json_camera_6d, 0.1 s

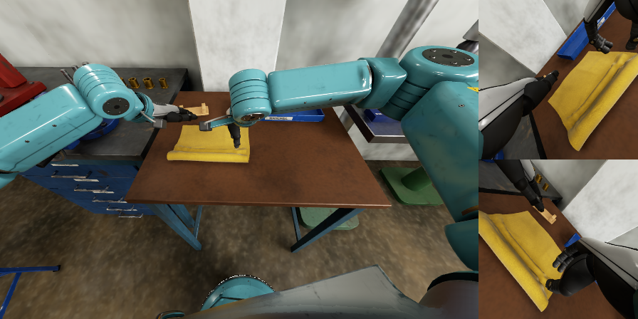R -11 -62 488, 0 63 78, -15 -77 62, 27, tips 15 26 124, 21 68 125, 4 67 125. L -194 -70 493, 0 63 78, -25 75 -61, 29, tips 60 -101 75, 26 -139 102, 4 -151 105. Base. Camera 1271, 0 -63 -78
{"right": {"position": [-0.011, -0.062, 0.488], "rotation": [-0.989, 0.116, -0.088, -0.146, -0.770, 0.621], "gripper": 0.027, "thumb": [0.015, 0.026, 0.124], "index": [0.021, 0.068, 0.125], "middle": [0.004, 0.067, 0.125]}, "left": {"position": [-0.194, -0.070, 0.493], "rotation": [0.969, 0.194, -0.152, -0.246, 0.752, -0.612], "gripper": 0.029, "thumb": [0.060, -0.101, 0.075], "index": [0.026, -0.139, 0.102], "middle": [0.004, -0.151, 0.105]}, "base": [0.000, 0.000, 0.000]}

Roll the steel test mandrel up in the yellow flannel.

{"right": {"position": [-0.010, -0.061, 0.487], "rotation": [-0.989, 0.116, -0.088, -0.146, -0.770, 0.621], "gripper": 0.029, "thumb": [0.015, 0.023, 0.124], "index": [0.021, 0.071, 0.125], "middle": [0.004, 0.070, 0.125]}, "left": {"position": [-0.193, -0.068, 0.493], "rotation": [0.969, 0.192, -0.154, -0.246, 0.758, -0.604], "gripper": 0.029, "thumb": [0.056, -0.104, 0.074], "index": [0.027, -0.144, 0.097], "middle": [0.004, -0.153, 0.102]}, "base": [0.000, 0.000, 0.000]}
